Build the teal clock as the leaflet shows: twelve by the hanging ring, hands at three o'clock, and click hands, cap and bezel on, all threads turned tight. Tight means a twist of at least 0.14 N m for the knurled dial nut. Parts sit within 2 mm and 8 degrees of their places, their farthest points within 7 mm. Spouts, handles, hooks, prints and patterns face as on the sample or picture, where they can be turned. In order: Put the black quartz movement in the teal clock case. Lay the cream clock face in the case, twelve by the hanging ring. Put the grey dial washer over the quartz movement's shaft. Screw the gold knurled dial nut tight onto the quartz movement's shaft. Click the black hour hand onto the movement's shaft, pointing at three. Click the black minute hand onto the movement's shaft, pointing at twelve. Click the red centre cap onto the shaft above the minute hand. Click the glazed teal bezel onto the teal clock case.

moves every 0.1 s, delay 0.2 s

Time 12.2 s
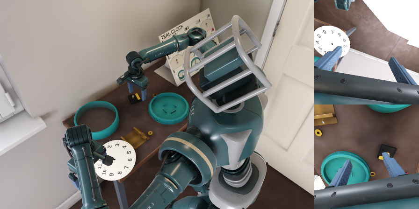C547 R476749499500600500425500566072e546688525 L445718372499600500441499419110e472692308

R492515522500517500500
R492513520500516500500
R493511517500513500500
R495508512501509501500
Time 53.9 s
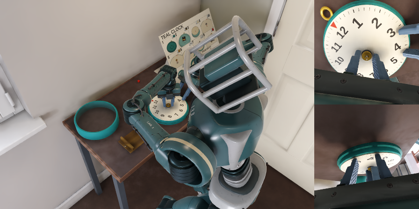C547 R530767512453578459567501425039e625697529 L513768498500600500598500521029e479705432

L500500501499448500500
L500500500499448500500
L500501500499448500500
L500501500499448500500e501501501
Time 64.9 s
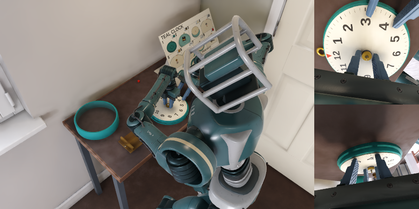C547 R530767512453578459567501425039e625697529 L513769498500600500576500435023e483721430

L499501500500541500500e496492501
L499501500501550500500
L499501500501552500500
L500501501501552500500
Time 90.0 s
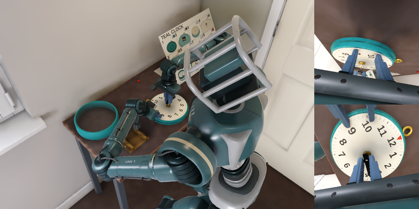C547 R514761498500600498426502567014e578700537 L499768483542578546428499569040e454728386

hold
R500501500
R500504501
R501508501
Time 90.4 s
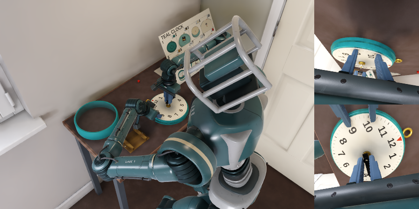C547 R514761498500600498425502566014e578700537 L499768483542578546428499569040e454728386

R501510501
R500509501
R499506501500496500500
R500503500500492500500
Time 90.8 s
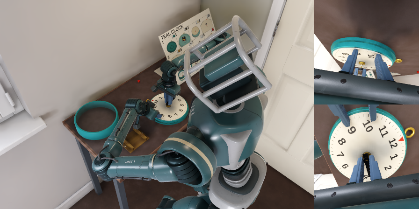C547 R514764498500600498425502566014e579701537 L499768483542578546428499569040e454728386

R500501500500491500500
R499501500500491500500
R499501500500491500500
R500501500500491500500
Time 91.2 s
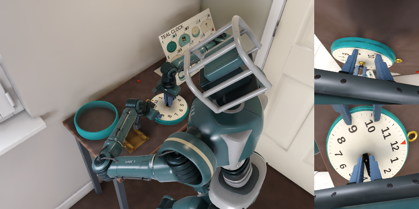C547 R514765498500600498420501559014e579702537 L499768483542578546428499569040e454728386

R500501500500491500500
R500502500500492500500
R500502501500495500500
hold
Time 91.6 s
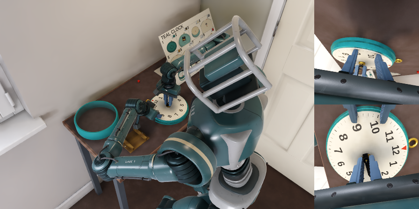C547 R514766498501600498412502548014e578702537 L499768483542578546428499569040e454728386

hold
R500504500
R500509500
R500512500
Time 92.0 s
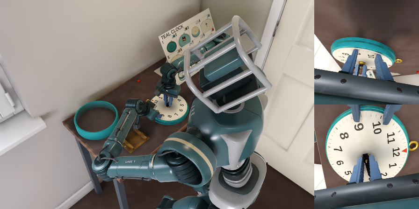C547 R514766499501600498410501544014e578702537 L499768483542578546428499569040e454728386

R500515500
R500517500
R500520500
hold
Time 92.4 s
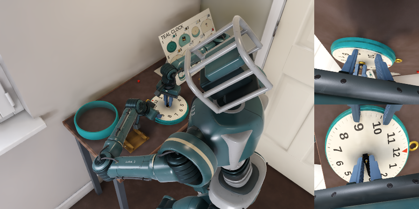C547 R514766498500600499410501544014e578702537 L499768483542578546428499569040e455728387

R500519500
R500514500
R500509500
R500503500
R500499500
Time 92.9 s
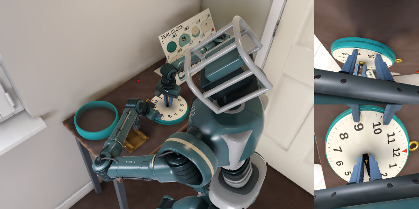C547 R514766498501600499410501544014e578702537 L499768483542578546428499569040e454728386

R500498500
hold
hold
hold
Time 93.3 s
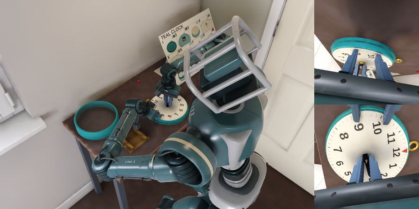C547 R514766498501600499410501544014e578702537 L499768483543578546428499569040e454729386

R500500500499500500512e499495500
R500501500e500498500
hold
R500502501
hold
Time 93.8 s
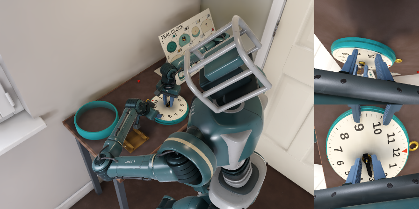C547 R514766498501600498410502544026e578701537 L499768483543578546428499569040e454728386

hold
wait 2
R500493500
R501484501500500500503
R507479508500501500500
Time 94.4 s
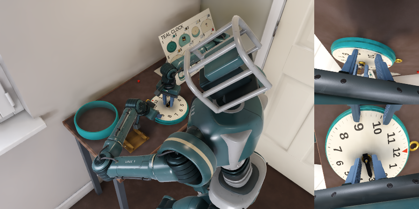C547 R514767498501600498410502544026e578702537 L499768483542578546428499569040e454728386

R516480516500502500500
R527487526500504500500
R535496533500505500500
R539501537500505499500
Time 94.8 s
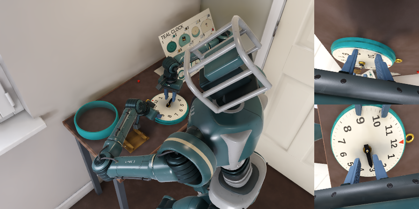C547 R518758502501600498411501545029e584698538 L499768483543578546428499569040e454728386

R539501537501505499500
R539501536501505500500
R539501537500505500500
R538501537500505500500
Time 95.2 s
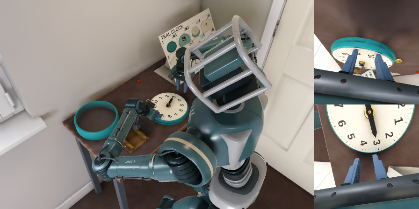C547 R534757517501600498414501552029e606697536 L499768483542578546428499569040e454728386

R538501537501505500500
R539501537501506499500
R539501537500506499500
R538502537500505500500
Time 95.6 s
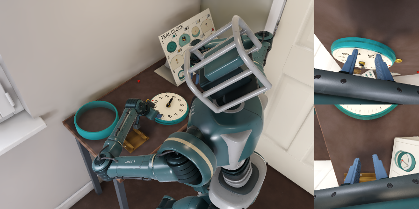C547 R552758533500600499419501558029e626695528 L499768483542578546428499569040e454728386

R538502537501505500500
R539503537501505500500e518501486 Le501501502
R539505537501505500500
R538506537501506500500
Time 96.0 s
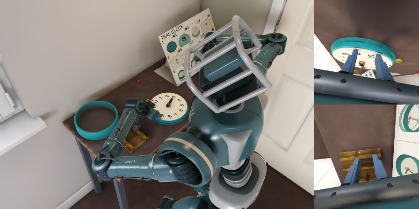C547 R569758549500600499424501565029e637693521 L499768483542578546428499569040e454728386

R538507536501506499500
R534507532500504499500
R529507527500504500500
R521506520501503500500
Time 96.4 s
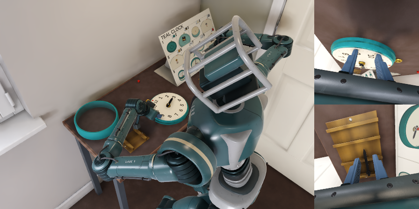C547 R586761565500600500429500571029e642693517 L499768483542578546428499569040e454728386

R514504513
R506502507
R501501502500501500500
hold
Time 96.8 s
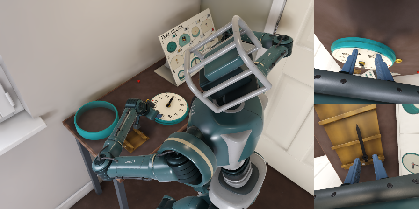C547 R596763574500600500432500574029e642692517 L499768483542578546428499569040e454728386

hold
R501504499
R502508497
R502511497
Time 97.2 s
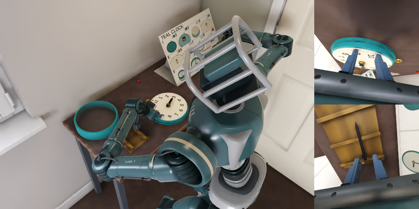C547 R597763574500600500433500574029e642692517 L499768483542578546428499569040e454728386

R502512498
R501512499
R500510500
R500506501
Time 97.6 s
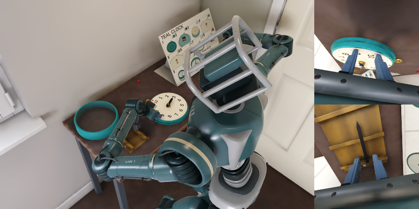C547 R598767573500600500433500574029e642692517 L499768483542578546428499569040e454728386

hold
R499501500
R499500500500500500477
R500500500
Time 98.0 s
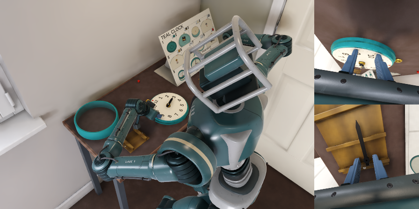C547 R598770573500600500433500574029e641692517 L499768483542578546428499569040e454728386

hold
hold
hold
hold
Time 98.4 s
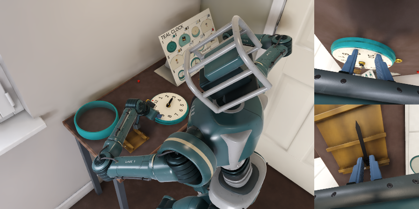C547 R598770573500600500433500574014e641692517 L499768483542578546428499569040e454728386

R500493500
R498486499500501500500
R488484491500504500500e505503497
R478486481500507500500
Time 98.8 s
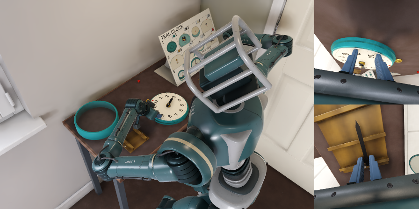C547 R598768573500600500433500574013e642692517 L499768483542578546428499569040e454728386

R469490472500509500500
R463494466499511500500
R461496464499512500500
R461495465500513500500
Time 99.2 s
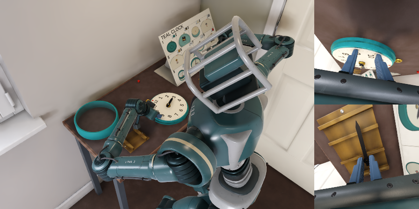C547 R587762564500600501442499581013e643693516 L499768483542578546428499569040e454729386

R461495465500513500500
R460496465499513500500
R461496465499513500500
R461495464499513500500
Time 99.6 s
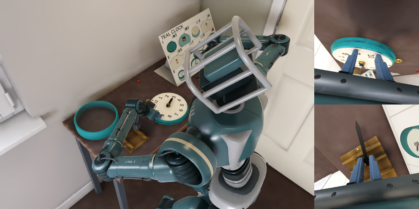C547 R570760548500600501458499591013e639693519 L499768483542578546428499569040e454729386

R461495464500513500500
R461496465500513500500
R461497465500513500500e463501520
R461497465500513500500e457499519
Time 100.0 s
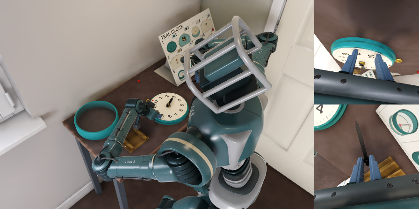C547 R552758533500600501477499597013e628695527 L499768483542578546428499569040e454729386

R461499465500513500500
R461502465499513500500
R461504465499513500500
R462506466500512500500
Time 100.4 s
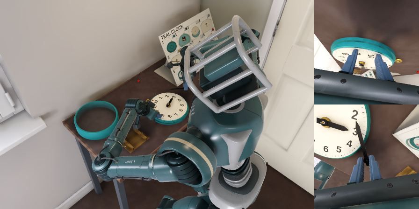C547 R535757517501600501496499600013e610695535 L499768483543578546428499569040e454728386

R466507470500511501500e453504502
R471506474500510501500
R479505482500507500500
R487504488500504500500
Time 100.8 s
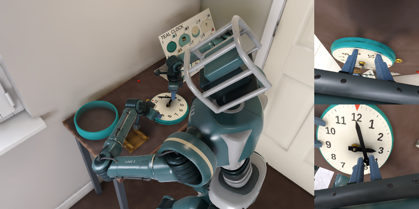C547 R519760503500600500513500599013e587698538 L499768483543578546428499569040e454728386

R493502494
hold
hold
hold
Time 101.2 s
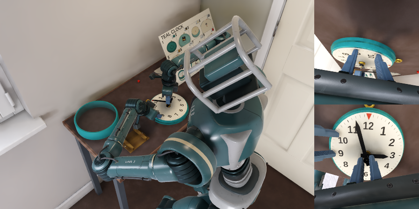C547 R514761498500600500519500598013e578699537 L499768483542578546428499569040e454729386

hold
R500503501
R501506501500501500500
R501507500
R500506500
R500504500500504500500
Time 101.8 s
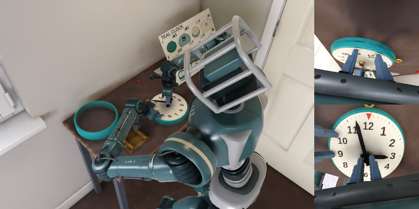C547 R514762498500600500519500598013e578700537 L499768483542578546428499569040e454729386

R500502500500508500500
R500501500500509500500
R500501500499509499500
R500501500499509499500
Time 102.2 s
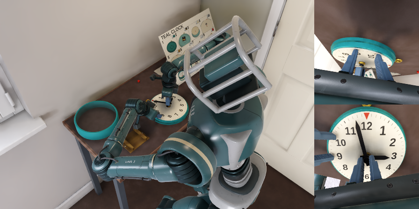C547 R514764498500600500525500597013e578701537 L499768483542578546428499569040e454729386

R500501500500509500500
R500502500500509500500
R500502500500508500500
R500501500500505500500
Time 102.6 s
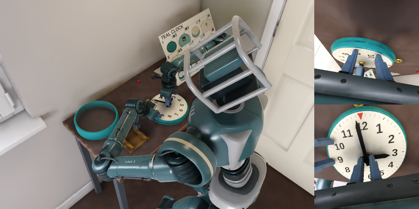C547 R514764498500600500538500592013e578701537 L499768483543578546428499569040e454729386

hold
hold
R500505500
R500509500
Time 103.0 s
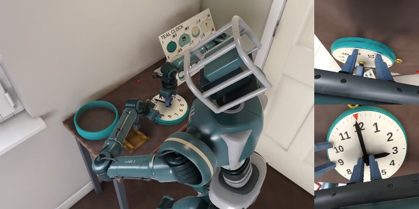C547 R514764498500600500546500589013e578702537 L499768483543578546428499569040e454729386

R500512500
R500515500
R500518500
R500520500
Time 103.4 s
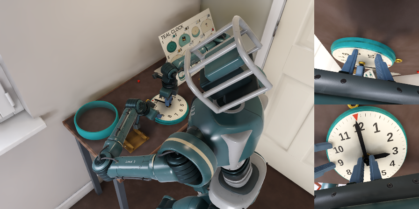C547 R514765498499600500546500589013e578702537 L499768483542578546428499569040e454728387

R500521500
R500520500
R500515500
R500510500
R500504500
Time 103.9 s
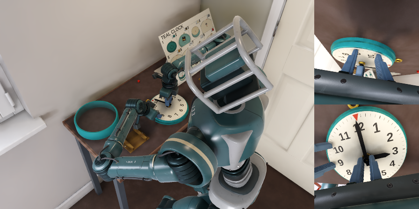C547 R514765498499600501546500589013e578702537 L499768483542578546428499569040e455729387

R500500500
R500499500
hold
hold
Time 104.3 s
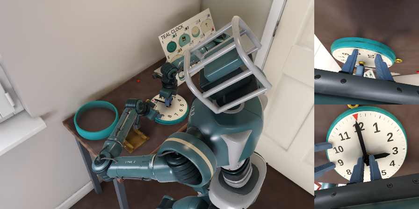C547 R514765498500600500546500589013e578702537 L499768483543578546428499569040e454729386

R500500500500500500512
hold
R500501500
hold
hold
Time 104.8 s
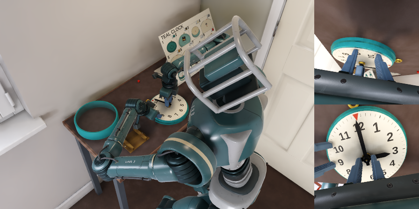C547 R514765498500600500546500589025e578702537 L499768483542578546428499569040e454729386

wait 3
R500495500e499495500
R500490500e500491501
R500485500
R500482500
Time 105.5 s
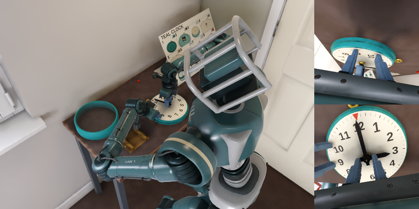C547 R514764498500600500546500589025e578701537 L499768483542578546428499569040e454728386

R499484500
R499489501500504499500
R500495501500522499500
R500499500500542500500
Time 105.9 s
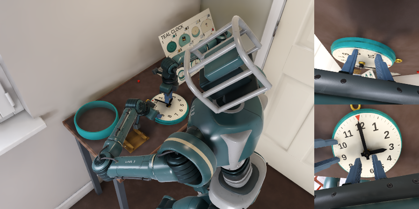C547 R514757498500600500546500589025e578698537 L499768483542578546428499569040e454729386

R500501500500552500500
R499501501500553500500
R500501501500553499500e500500500
R500500500500554499500
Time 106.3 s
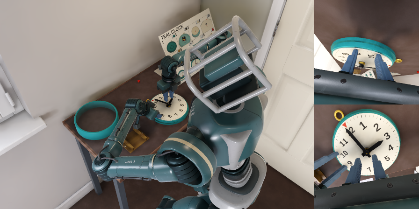C547 R514756498500600500584500554025e578698537 L499768483542578546428499569040e454729386

R499500500501554500500
R500501500501550500500
R500500500500533500500
R500500500500516500500
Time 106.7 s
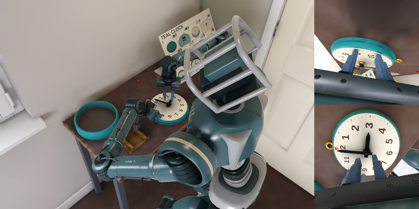C547 R514756498500600500597500476025e578699537 L499768483542578546428499569040e454728386

R500501500500509499500
R500501500500507499500
R499500500500506500500
R500500500500506500500
